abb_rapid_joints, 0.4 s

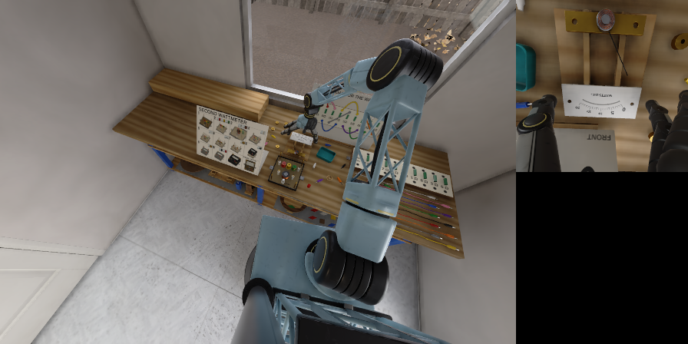R joints 9 57 23 89 -30 41 -51, 796 83 805, 0 0 -100, 19 98 0, 152, tips 0 -92 176, 30 125 157, 0 90 178, -30 125 157. Torso joints 529. Base. Camera 5 216 1663, 48 10 -87, 20 -98 0
MoveAbsJ [9.2,56.9,23.3,89.0,-30.5,40.5,-50.9], vmax, fine, tool0;
g_MoveTo 152.3;
Set_thumb [0.0,-92.4,175.8];
Set_index [30.3,125.0,156.5];
Set_middle [0.0,90.1,178.2];
Set_ring [-30.3,124.6,157.1];
Set_torso [528.7];
Set_base [0.0,0.0,0.0];

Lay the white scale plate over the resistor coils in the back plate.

MoveAbsJ [8.9,57.8,22.8,88.9,-30.8,39.6,-50.7], vmax, fine, tool0;
Set_thumb [0.0,-90.4,175.8];
Set_index [30.3,124.3,156.4];
Set_middle [0.0,88.6,178.2];
Set_ring [-30.3,124.3,157.6];
